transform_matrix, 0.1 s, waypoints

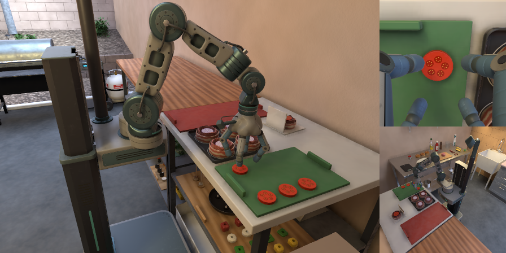R 354 -304 65, 0 0 -100, 70 72 1, 72, tips 0 -46 157, 46 0 157, 0 46 157, -46 0 157. Base. Camera -99 -903 527, 35 83 -44, 92 -39 1
matrix: -0.716 0.698 0.005 0.354 0.698 0.716 0.004 -0.304 -0.001 0.006 -1.000 0.065; gripper: 0.072; thumb: 0.000 -0.046 0.157; index: 0.046 0.000 0.157; middle: 0.000 0.046 0.157; ring: -0.046 0.000 0.157
base: 0.000 0.000 0.000

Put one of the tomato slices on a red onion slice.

matrix: -0.718 0.696 0.002 0.345 0.696 0.718 -0.001 -0.314 -0.002 0.000 -1.000 0.048; gripper: 0.073; middle: 0.000 0.047 0.157
